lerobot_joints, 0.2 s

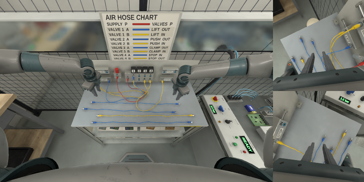R joints 91 45 -122 109 71 -66 143, 566 -301 98, 9 -13 -99, -95 -30 -4, 37. L joints 93 45 -118 109 75 -69 141, 576 289 133, 9 11 -99, 95 -30 5, 35. Torso joints 872. Base. Head 0 53. Camera 131 0 739, 60 0 -80, 0 -100 0
{"right_j1.pos": 91.0, "right_j2.pos": 44.7, "right_j3.pos": -121.7, "right_j4.pos": 108.8, "right_j5.pos": 71.3, "right_j6.pos": -65.6, "right_j7.pos": 143.0, "right_grip.pos": 29, "left_j1.pos": 92.8, "left_j2.pos": 45.0, "left_j3.pos": -118.0, "left_j4.pos": 109.4, "left_j5.pos": 75.0, "left_j6.pos": -68.7, "left_j7.pos": 141.2, "left_grip.pos": 28, "t1.pos": 872.5, "forward.pos": 0.0, "left.pos": 0.0, "turn_left.pos": 0.0, "pan.pos": -0.1, "tilt.pos": 52.7}

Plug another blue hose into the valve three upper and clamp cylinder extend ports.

{"right_j1.pos": 89.5, "right_j2.pos": 45.5, "right_j3.pos": -121.4, "right_j4.pos": 107.7, "right_j5.pos": 73.0, "right_j6.pos": -67.1, "right_j7.pos": 150.9, "right_grip.pos": 29, "left_j1.pos": 91.6, "left_j2.pos": 49.0, "left_j3.pos": -119.4, "left_j4.pos": 106.7, "left_j5.pos": 76.1, "left_j6.pos": -68.1, "left_j7.pos": 144.5, "left_grip.pos": 31, "t1.pos": 868.9, "forward.pos": 0.0, "left.pos": 0.0, "turn_left.pos": 0.0, "pan.pos": -0.1, "tilt.pos": 52.7}
